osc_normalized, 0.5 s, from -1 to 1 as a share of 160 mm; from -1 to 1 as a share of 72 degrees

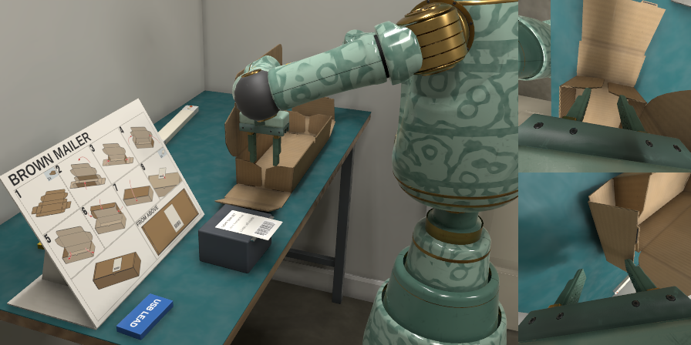R 527 -408 87, 43 54 -73, -10 83 55, 71. L 452 75 83, -2 0 -100, 99 10 -2, 49. Base. Camera -146 1273 688, 41 -80 -43, -89 -46 1

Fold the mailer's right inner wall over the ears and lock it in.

[-0.059, 0.466, 0.013, 0.119, 0.010, -0.002, -0.35, 0.000, 0.000, 0.000, 0.000, 0.000, 0.000, 0.12, 0.000, 0.000, 0.000]
